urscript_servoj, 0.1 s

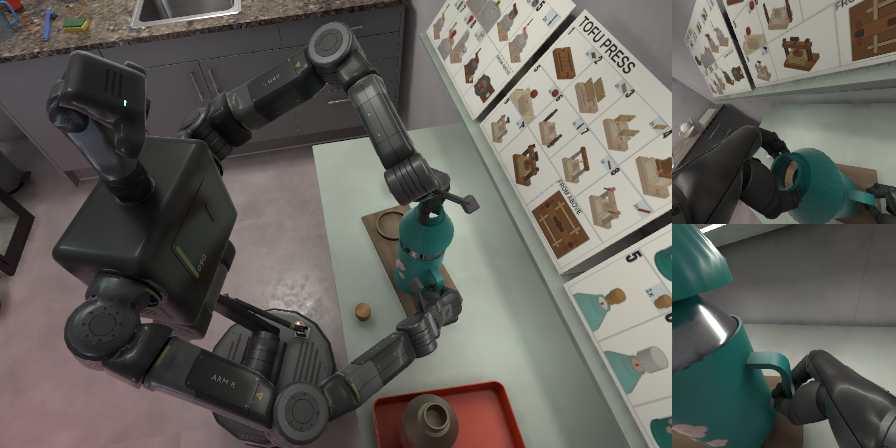R joints 65 11 -92 57 -72 20 -163, 553 112 895, -24 67 -71, 94 34 0, 0, tips 14 39 124, 24 46 124, 5 48 125, -10 41 61, -22 40 55. L joints 117 23 -115 91 86 -100 129, 510 178 1144, 0 0 -100, -37 -93 0, 47, tips 15 -15 124, 24 -77 125, 5 -78 125, -10 -43 56, -22 -41 51. Torso joints 386. Base. Camera 445 -368 1849, -15 56 -82, 98 17 -7
servoj([1.1265, 0.1972, -1.5993, 0.9995, -1.2616, 0.3450, -2.8496]) # right
rq_move(255) # right
set_thumb([0.014, 0.039, 0.124]) # right
set_index([0.024, 0.046, 0.124]) # right
set_middle([0.005, 0.048, 0.125]) # right
set_ring([-0.010, 0.041, 0.061]) # right
set_little([-0.022, 0.040, 0.055]) # right
servoj([2.0463, 0.3973, -2.0115, 1.5928, 1.5068, -1.7500, 2.2485]) # left
rq_move(129) # left
set_thumb([0.015, -0.015, 0.124]) # left
set_index([0.024, -0.077, 0.125]) # left
set_middle([0.005, -0.078, 0.125]) # left
set_ring([-0.010, -0.043, 0.056]) # left
set_little([-0.022, -0.041, 0.051]) # left
set_torso([0.386])
set_base([0.000, 0.000, 0.0000])

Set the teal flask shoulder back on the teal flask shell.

servoj([1.1288, 0.1993, -1.6011, 1.0033, -1.2627, 0.3439, -2.8458]) # right
set_thumb([0.014, 0.044, 0.122]) # right
set_index([0.024, 0.047, 0.124]) # right
set_middle([0.006, 0.046, 0.124]) # right
set_ring([-0.010, 0.042, 0.061]) # right
set_little([-0.021, 0.041, 0.055]) # right
servoj([2.0092, 0.3957, -2.0346, 1.6116, 1.4817, -1.7149, 2.2879]) # left
rq_move(168) # left
set_thumb([0.018, -0.054, 0.112]) # left
set_index([0.022, -0.057, 0.121]) # left
set_middle([0.006, -0.059, 0.119]) # left
set_ring([-0.011, -0.043, 0.056]) # left
set_base([0.000, 0.000, -0.0001])
